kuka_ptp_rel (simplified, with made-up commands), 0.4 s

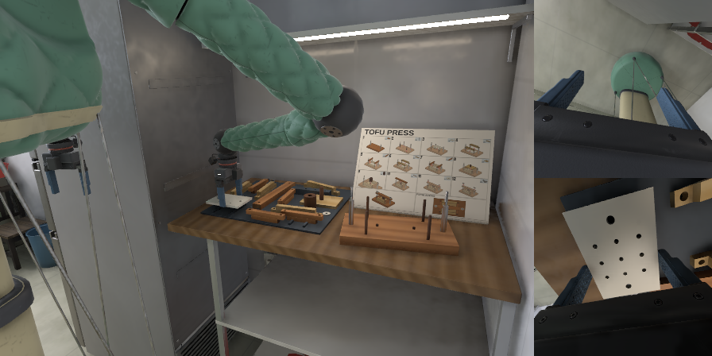R joints 42 42 -75 101 52 -79 -18, 653 -179 852, 0 -1 -100, 97 -23 0, 98. L joints 24 61 -70 140 41 -86 74, 367 230 964, 0 0 -100, 0 -100 0, 110. Torso joints 945. Base. Camera -424 -631 1265, 92 27 -28, 26 -96 -5

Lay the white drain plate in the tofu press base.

R: PTP_REL {A1 0.21, A2 8.89, A3 1.16, A4 5.32, A5 3.30, A6 1.73, A7 -4.84}
R: GRIP(87.5)
L: PTP_REL {A1 -0.04, A2 -0.01, A3 -0.03, A4 -0.08, A5 -0.06, A6 0.07, A7 -0.03}
SET_torso({t1 0.8})
